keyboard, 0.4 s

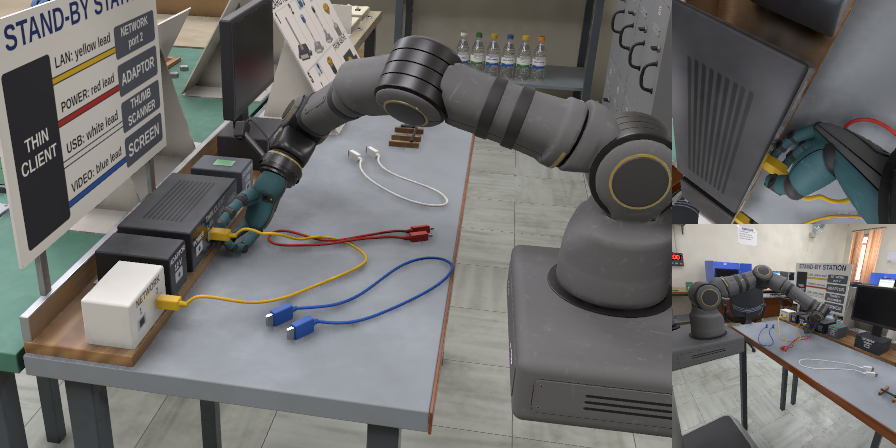R -149 509 1047, -54 7 -84, 1 100 8, 17, tips 13 23 104, 24 53 105, 4 53 105. Base. Camera 552, 1 43 90, 100 -2 0

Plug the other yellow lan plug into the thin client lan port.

> d34 r24 w23 e1 l2 z10 thumb -1 -1 0 index -5 0 0 middle 0 3 0
